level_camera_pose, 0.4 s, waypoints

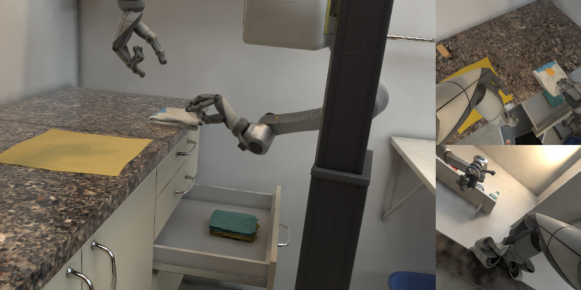R -60 288 1327, -97 16 15, -16 -99 2, 2, tips 16 38 136, 27 54 136, 5 57 137, -12 52 132. L -156 131 1095, 61 77 17, 79 -57 -25, 33, tips 13 -17 134, 16 -84 135, 7 -47 80, -11 -44 71. Base. Camera 742, 2 28 96, 100 -8 0
R485572582403516515484401502002t500500500i500500500m500500500r500500500 L461533524561577517579443475033t500500500i500500500m500500500r500500500 B500500500

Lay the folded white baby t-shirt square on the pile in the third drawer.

R500560585420559513442419509000t504532487i494484494m500489494r500499500 Lt500501500m500500499
